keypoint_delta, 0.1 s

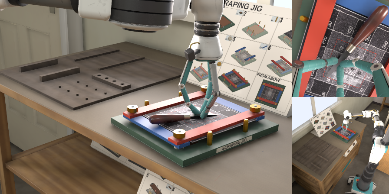R 137 457 1079, -3 100 -1, -46 -1 89, 5, tips 0 -12 199, 2 5 198, -8 4 198. Base. Camera 508, 0 36 93, 100 0 0

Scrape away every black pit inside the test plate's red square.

R468502544506500506498500487t500506499i496494498m506498499 B500500500
